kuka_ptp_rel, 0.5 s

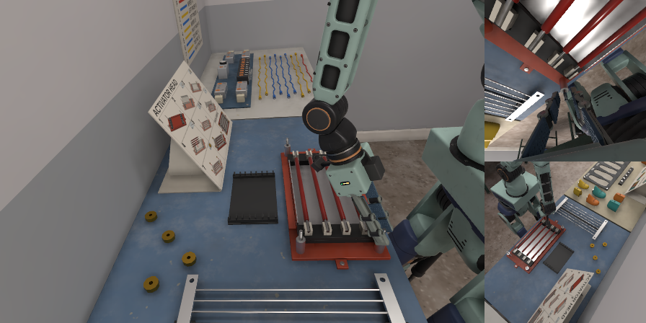R joints -1 34 -8 139 25 39 -1, 216 29 73, -43 25 -87, -51 -86 1, 28. Torso joints 403. Base. Camera 451 459 564, 8 -82 -57, -100 -4 -8

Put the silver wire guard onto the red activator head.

PTP_REL {A1 -10.71, A2 -8.65, A3 1.77, A4 -4.12, A5 -4.10, A6 2.16, A7 9.50}
GRIP(36.0)
